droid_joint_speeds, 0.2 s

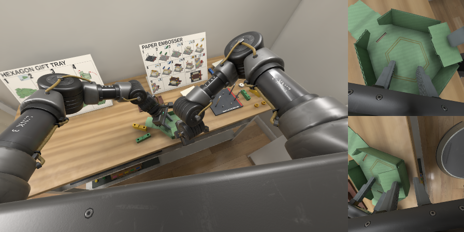R joints 86 5 -125 124 -64 -40 102, 385 -78 58, 29 11 -95, -93 -21 -31, 30. L joints 75 9 -112 79 -39 9 52, 479 -34 18, -15 -48 -86, -95 31 -1, 44. Torso joints 858. Base. Camera 116 -7 680, 53 -7 -85, -14 -99 0

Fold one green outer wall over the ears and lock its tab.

[-0.13, 0.54, 0.19, -0.20, 0.65, 0.10, -1.11, 0.63, 0.00, 0.03, 0.00, 0.03, 0.01, -0.01, -0.01, 0.60, 0.000, 0.000, 0.000, 0.00]
